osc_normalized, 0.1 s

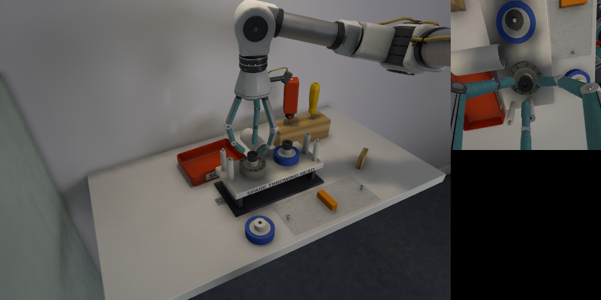R 429 -395 149, 0 0 -100, -11 99 0, 40, tips 0 -27 200, 23 13 200, -23 13 200. Base. Camera 260 207 586, 31 -75 -58, -94 -35 -4

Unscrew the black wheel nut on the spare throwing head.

[0.002, -0.001, -0.040, 0.000, 0.000, 0.000, 0.56, 0.000, 0.006, 0.000, -0.008, -0.008, -0.001, 0.007, -0.006, 0.000, 0.000, 0.000, 0.000]
